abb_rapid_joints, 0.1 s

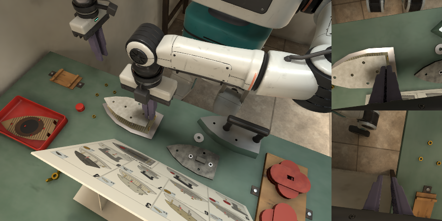R joints 107 89 -114 133 -94 85 -53, 305 -357 54, 0 0 -100, 99 13 0, 20. L joints 93 2 -96 83 -87 85 -91, 428 -58 69, 0 0 -100, -14 99 0, 2. Torso joints 317. Base. Camera 666 118 580, -46 -24 -86, -52 85 4
T_ROB_R: MoveAbsJ [107.3,88.8,-114.0,132.6,-94.1,84.8,-53.4], vmax, fine, tool0;
T_ROB_R: g_MoveTo 20.0;
T_ROB_L: MoveAbsJ [92.6,2.4,-95.5,83.4,-86.8,84.9,-91.5], vmax, fine, tool0;
T_ROB_L: g_MoveTo 2.0;
Set_torso [316.8];
Set_base [0.0,0.0,0.0];

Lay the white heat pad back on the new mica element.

T_ROB_L: MoveAbsJ [92.0,2.3,-96.0,83.4,-87.3,84.3,-91.5], vmax, fine, tool0;
T_ROB_L: g_MoveTo 0.0;
